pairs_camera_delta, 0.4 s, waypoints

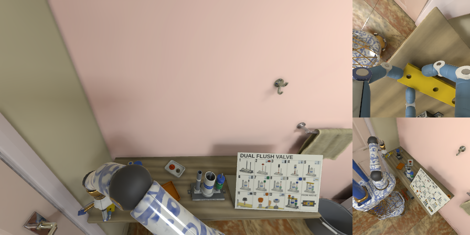R -332 462 667, 0 83 55, -23 -54 81, 38, tips 0 -23 131, 26 13 132, -26 13 132. Base. Camera 776, 0 -83 -55

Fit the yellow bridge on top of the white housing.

position x=+123 y=-71 z=-23 rotation rx=-0.3 ry=-21.3 rz=-14.3 grip=-15 thumb thumb_x=+0 thumb_y=+3 thumb_z=-2 index index_x=-10 index_y=-2 index_z=-4 middle middle_x=+9 middle_y=-2 middle_z=-4 | base forward=+0 left=+0 turn_left=+0.0
